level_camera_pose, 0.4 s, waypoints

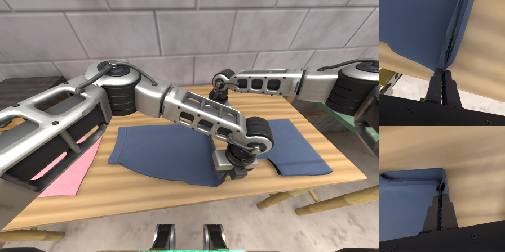R 85 415 385, -14 99 -2, 98 14 12, 4. L 107 415 158, -14 99 -1, 98 14 12, 4. Base. Head 0 48. Camera 1278, 0 74 67, 100 0 0
R521604346486599498598514512004 L527604289486599499598514512004 B500500500 E500500

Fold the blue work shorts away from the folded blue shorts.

R520603346486599498598514512000 L526603289486599498598514512000
